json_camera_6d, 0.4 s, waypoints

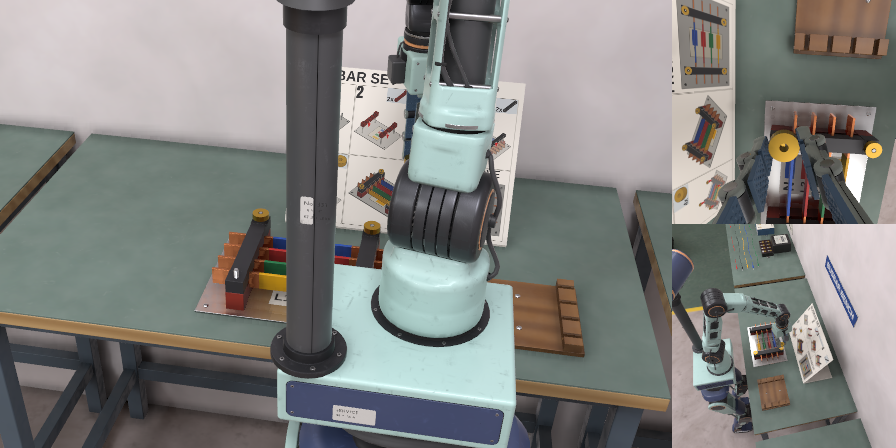R 127 -116 1329, -3 84 54, 17 54 -82, 28. Base. Camera 860, 3 -84 -55
{"arm": {"position": [0.127, -0.116, 1.329], "rotation": [0.984, -0.068, 0.162, 0.173, 0.541, -0.823], "gripper": 0.028}, "base": [0.000, 0.000, 0.000]}

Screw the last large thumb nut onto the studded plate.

{"arm": {"position": [0.016, -0.092, 1.286], "rotation": [0.576, -0.426, 0.697, 0.817, 0.334, -0.471], "gripper": 0.016}, "base": [0.000, 0.000, 0.000]}
